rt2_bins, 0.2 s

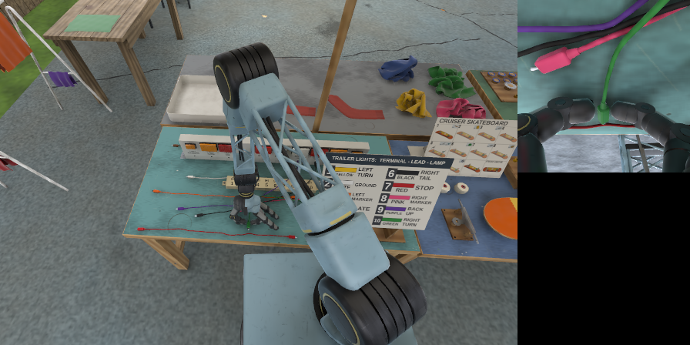R 431 235 855, -33 -2 -94, -8 -100 5, 17, tips 0 -22 157, 30 125 157, 0 18 160, -30 123 158. Base. Head -2 57. Camera 10 202 1908, 55 -2 -83, -3 -100 0

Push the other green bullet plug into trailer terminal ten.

0 128 128 128 128 128 128 239 128 129 128 128 128 128 128 125 128 128 128 128 128 128 128 128 128
